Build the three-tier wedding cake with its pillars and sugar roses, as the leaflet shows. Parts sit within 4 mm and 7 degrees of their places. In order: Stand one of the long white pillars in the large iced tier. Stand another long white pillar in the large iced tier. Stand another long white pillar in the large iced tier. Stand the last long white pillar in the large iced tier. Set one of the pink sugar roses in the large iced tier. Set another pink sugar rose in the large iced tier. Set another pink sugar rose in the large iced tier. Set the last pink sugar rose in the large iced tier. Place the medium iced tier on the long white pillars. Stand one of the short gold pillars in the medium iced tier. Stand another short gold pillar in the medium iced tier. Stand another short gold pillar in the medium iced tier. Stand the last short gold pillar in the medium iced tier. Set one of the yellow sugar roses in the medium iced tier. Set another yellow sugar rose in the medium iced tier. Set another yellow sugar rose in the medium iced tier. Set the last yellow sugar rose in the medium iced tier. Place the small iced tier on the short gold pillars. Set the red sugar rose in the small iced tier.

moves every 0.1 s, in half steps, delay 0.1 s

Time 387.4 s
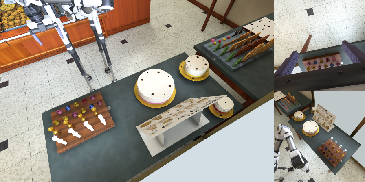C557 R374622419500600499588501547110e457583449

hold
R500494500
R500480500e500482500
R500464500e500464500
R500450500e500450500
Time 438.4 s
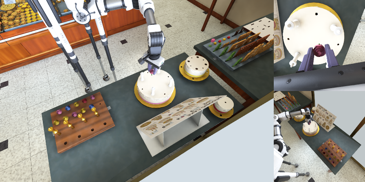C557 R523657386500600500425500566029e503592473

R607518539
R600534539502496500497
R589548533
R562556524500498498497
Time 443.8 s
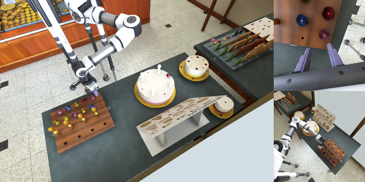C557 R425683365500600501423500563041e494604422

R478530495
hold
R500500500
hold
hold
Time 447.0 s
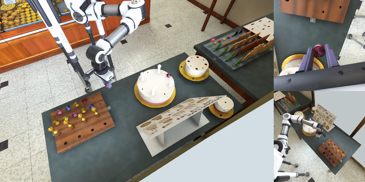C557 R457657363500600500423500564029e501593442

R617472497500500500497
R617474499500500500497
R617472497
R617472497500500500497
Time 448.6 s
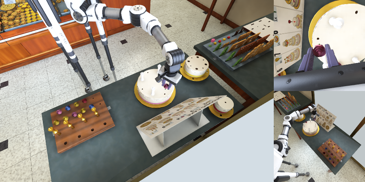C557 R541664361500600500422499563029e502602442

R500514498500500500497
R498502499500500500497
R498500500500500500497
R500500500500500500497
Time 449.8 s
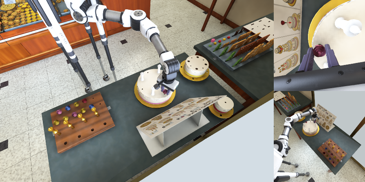C557 R541678360503600500422502563029e502609441

R500516500500500500511
hold
hold
hold
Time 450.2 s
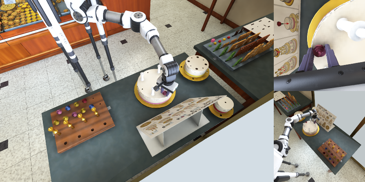C557 R541681360503600500422502563030e501610441

hold
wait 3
R500474500
R498446500
R494414500
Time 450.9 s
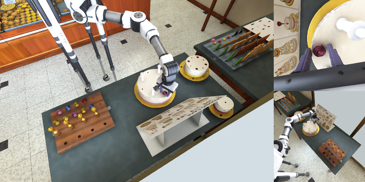C557 R541679360503600500422502563040e502609441

R484400496
R471392493
R454398491500500502500
R433414486
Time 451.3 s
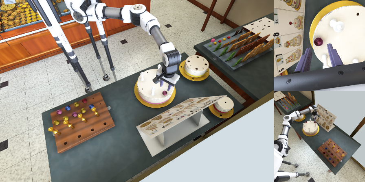C557 R538660360503600500423503563040e502599443

R415432482
R402456479
R394474479
R389492478e498498492
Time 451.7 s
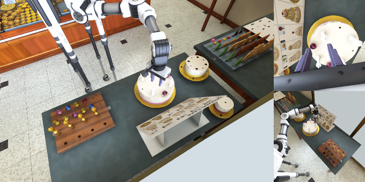C557 R522646357503600500422502563040e502591445

R389504476
R389516476
R391520476
R391522478
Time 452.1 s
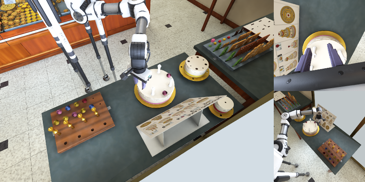C557 R499646352502600500422502563040e501590442

R389522478
R389522478
R389522478
R391522478
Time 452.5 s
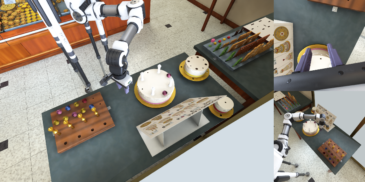C557 R477650348502600500422501563040e499591435

R391522478
R389522476
R389520476
R389522478
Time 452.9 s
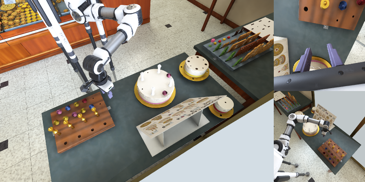C557 R454655344501600500422501563040e494592424

R389522478
R389526478498502500500
R391528478
R394536479
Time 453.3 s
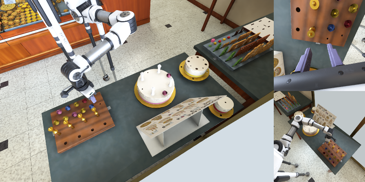C557 R432659340501600500423501563040e486594410

R396542481
R401552482
R409562482
R422578485
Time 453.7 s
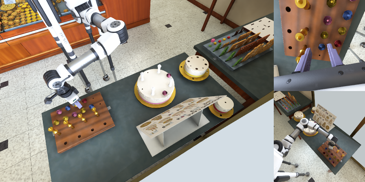C557 R411668336501600500423501564040e475598397

R439588488
R463580493
R483562496
R494536500
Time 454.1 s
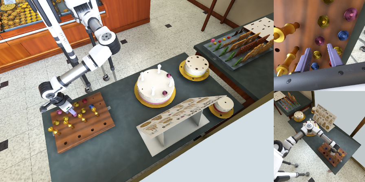C557 R398684334501600500423500564040e465607389

R498514500
hold
hold
hold
R502516500500500500497e503514503
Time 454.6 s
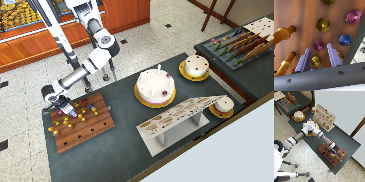C557 R397689333500600500423500564040e465610389

R502532501e503524505
R502536501
R500526500
R500516500500500500497
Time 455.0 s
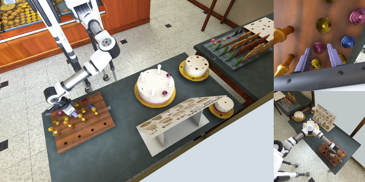C557 R397693334500600500423500564037e465613389

hold
R500500500500500500497
R500500500
R500500500500500500497
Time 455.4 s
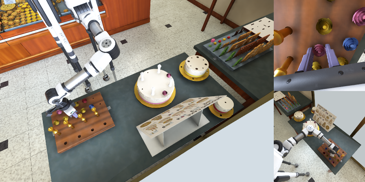C557 R397695333500600500423500564031e464614389

hold
R500500500500500500497
hold
R500500500500500500497
R500496500500500500497
R500474500500500500497
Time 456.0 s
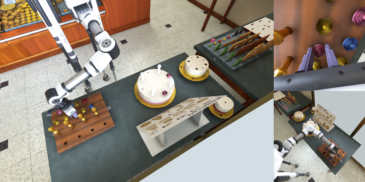C557 R397695333500600500423500564029e464614389

R502444501500500500497
R512414507500500500497
R524398515500500502497
R546402528500500502497
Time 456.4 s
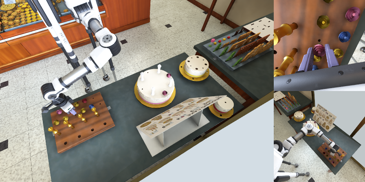C557 R399683334500600500423500564029e466609390

R566416539500500500497
R581434550500500500497
R590448556500500500497
R595460559500500500497
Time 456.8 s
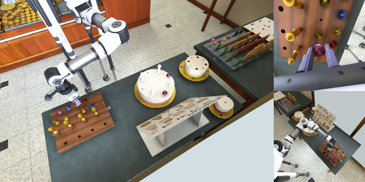C557 R413667343500600499423500564029e478599400

R598470560502500500497
R600476561502500501497
R602482561e557496603
R602484563
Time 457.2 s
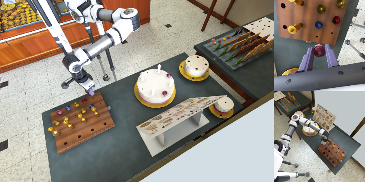C557 R433661355500600499423500564029e492594419

R600486561
R600484561
R600484561500500500497
R601484563500500500497
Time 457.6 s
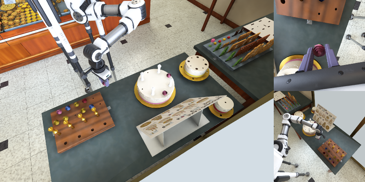C557 R453658367500600499423500564029e501593441

R601486563502500500497
R601486563502500500497
R600486561502498500497
R601486563500498500497e496508590
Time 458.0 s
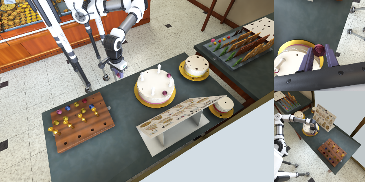C557 R473655380500600500423500564029e504591462

R601488563500500500497e491508589
R602494563500500500497
R601502563
R598512562500500500497
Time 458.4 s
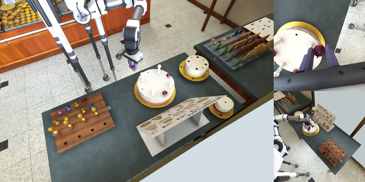C557 R497653394500600499423500563029e501593484

R596528560500500500497
R585552553502500500497
R568572543502500500497
R542576527502500500497
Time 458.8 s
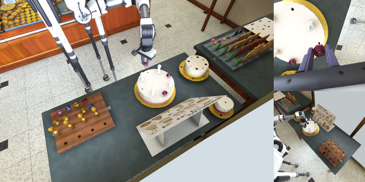C557 R513660404500600500423500563029e500596492

R522564513500500500497
R507538504500500498497
R502514501500500498497
R498500500500500500497
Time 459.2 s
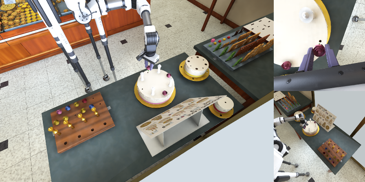C557 R517671406500600500423500563029e499602494

R498498499500500500497
R500500498500500500497
R498506500500500498497
R497516503501500496497
